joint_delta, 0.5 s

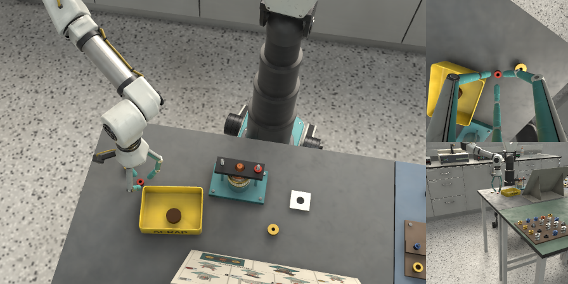R joints 59 57 -94 116 61 -71 -125, 454 -256 810, 0 1 -100, -99 -16 0, 33, tips 0 -23 199, 20 11 199, -20 11 199. Torso joints 466. Base. Camera 937 137 2065, -46 -17 -87, -34 94 -1

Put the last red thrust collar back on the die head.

R494500498495492508499501i500500500m500500500 B500500500
